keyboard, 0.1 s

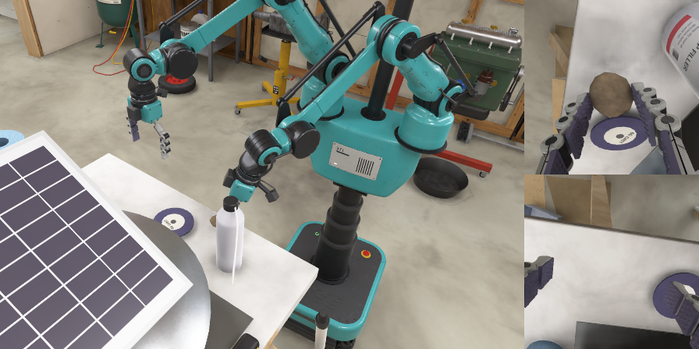R -272 709 954, 0 100 0, 80 0 -61, 116. L -44 787 770, -33 94 3, -8 0 -100, 47. Camera 1809, 4 63 77, 100 -7 0

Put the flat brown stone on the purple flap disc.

L> a22 r1 w3 x10
